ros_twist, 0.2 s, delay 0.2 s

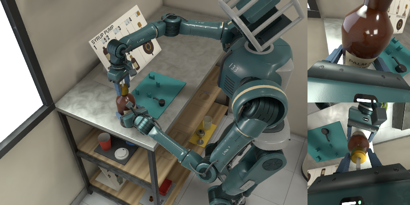R 562 -38 211, 1 0 -100, 49 87 0, 51. L 561 -38 78, 51 -79 -35, -84 -54 0, 85. Base. Camera 311 1024 1140, 8 -72 -69, -100 -5 -7

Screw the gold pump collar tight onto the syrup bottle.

right_twist: {linear: {x: 0.000, y: 0.000, z: 0.000}, angular: {x: 0.00, y: 0.00, z: -0.79}}
right_gripper: {position: 0.011}
left_twist: {linear: {x: 0.000, y: 0.000, z: 0.000}, angular: {x: 0.00, y: 0.00, z: 0.00}}
left_gripper: {position: 0.075}
cmd_vel: {linear: {x: 0.000, y: 0.000}, angular: {z: 0.00}}
